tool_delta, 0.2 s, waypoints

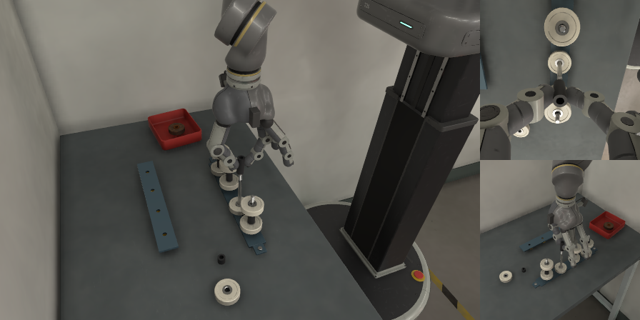R 14 476 583, 0 100 0, 94 0 35, 9, tips 0 -18 175, 30 94 176, 0 15 177, -30 94 176. Base. Camera 629, 2 63 77, 100 -2 0

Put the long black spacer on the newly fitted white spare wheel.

R500501504500500500491t500510496i500500500m500485493r500500500 B500500500
